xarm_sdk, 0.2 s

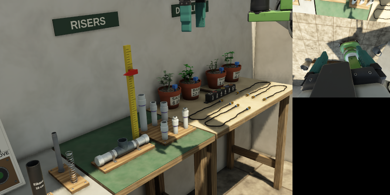R 644 135 521, 0 0 -100, 0 -100 0, 94. Base. Camera 276 982 619, 52 -79 -33, -85 -53 -8
arm.set_servo_cartesian([644.2, 134.9, 520.9, -179.9, -0.3, -0.2])
arm.set_gripper_position(850)
base.move(0.0, 0.0, 0.0)

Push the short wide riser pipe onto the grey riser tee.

arm.set_servo_cartesian([667.4, 112.0, 504.6, -180.1, -1.4, -2.2])
base.move(0.0, 0.1, 0.0)
